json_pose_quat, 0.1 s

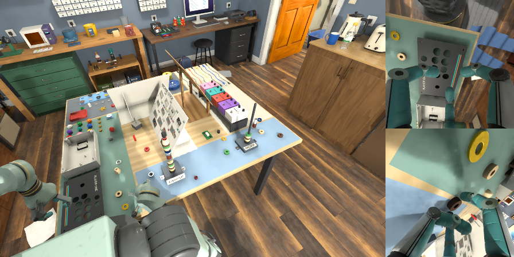R 444 -140 8, 63 17 -76, 73 20 65, 45, tips 0 29 102, 27 16 147, -27 16 147. L 434 160 160, -1 0 -100, -65 76 0, 44, tips 0 30 133, 26 -15 133, -26 -15 132. Base. Camera -76 -236 857, 66 -27 -70, -42 -91 -5
{"right": {"position": [0.444, -0.140, 0.008], "rotation": [0.213, 0.568, 0.745, 0.277], "gripper": 0.045, "thumb": [0.000, 0.029, 0.102], "index": [0.027, 0.016, 0.147], "middle": [-0.027, 0.016, 0.147]}, "left": {"position": [0.434, 0.160, 0.160], "rotation": [0.003, 0.344, -0.939, -0.001], "gripper": 0.044, "thumb": [0.000, 0.030, 0.133], "index": [0.026, -0.015, 0.133], "middle": [-0.026, -0.015, 0.132]}, "base": [0.000, 0.000, 0.000]}

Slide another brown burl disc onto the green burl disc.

{"right": {"gripper": 0.038, "index": [0.022, 0.013, 0.147], "middle": [-0.022, 0.013, 0.147]}, "left": {"rotation": [0.003, 0.344, -0.939, -0.002], "gripper": 0.045, "thumb": [0.000, 0.031, 0.133], "middle": [-0.026, -0.015, 0.133]}}
